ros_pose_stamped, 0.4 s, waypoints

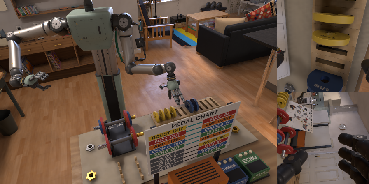R 440 -276 370, 18 98 4, -1 -4 100, 45, tips 0 -32 145, 23 31 146, 0 31 146, -23 31 147. L 424 550 146, 32 10 -94, -89 -30 -34, 116, tips 0 68 145, 23 -103 129, 0 -66 147, -23 -103 129. Base. Camera 1453 372 980, -81 -5 -59, -1 100 -8
right_pose: {position: {x: 0.4401, y: -0.2763, z: 0.3699}, orientation: {x: 0.063, y: 0.691, z: 0.717, w: 0.068}}
right_gripper: {position: 0.0449}
right_thumb: {thumb_x: 0.0000, thumb_y: -0.0320, thumb_z: 0.1451}
right_index: {index_x: 0.0230, index_y: 0.0308, index_z: 0.1461}
right_middle: {middle_x: 0.0000, middle_y: 0.0306, middle_z: 0.1463}
right_ring: {ring_x: -0.0230, ring_y: 0.0305, ring_z: 0.1465}
left_pose: {position: {x: 0.4245, y: 0.5501, z: 0.1462}, orientation: {x: -0.801, y: 0.573, z: -0.102, w: 0.138}}
left_gripper: {position: 0.1160}
left_thumb: {thumb_x: 0.0000, thumb_y: 0.0678, thumb_z: 0.1451}
left_index: {index_x: 0.0230, index_y: -0.1027, index_z: 0.1291}
left_middle: {middle_x: 0.0000, middle_y: -0.0659, middle_z: 0.1468}
left_ring: {ring_x: -0.0230, ring_y: -0.1025, ring_z: 0.1293}
base: {forward: 0.0000, left: 0.0000, turn_left: 0.000}

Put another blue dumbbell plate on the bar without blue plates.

right_pose: {position: {x: 0.4403, y: -0.2757, z: 0.3700}, orientation: {x: 0.063, y: 0.692, z: 0.716, w: 0.068}}
right_gripper: {position: 0.0456}
right_thumb: {thumb_x: 0.0000, thumb_y: -0.0324, thumb_z: 0.1452}
right_index: {index_x: 0.0230, index_y: 0.0309, index_z: 0.1460}
right_middle: {middle_x: 0.0000, middle_y: 0.0307, middle_z: 0.1462}
left_pose: {position: {x: 0.3805, y: 0.6555, z: 0.1308}, orientation: {x: -0.803, y: 0.568, z: -0.104, w: 0.146}}
left_gripper: {position: 0.1165}
left_thumb: {thumb_x: 0.0000, thumb_y: 0.0679, thumb_z: 0.1450}
left_index: {index_x: 0.0230, index_y: -0.1028, index_z: 0.1294}
left_middle: {middle_x: 0.0000, middle_y: -0.0660, middle_z: 0.1472}
left_ring: {ring_x: -0.0230, ring_y: -0.1020, ring_z: 0.1290}
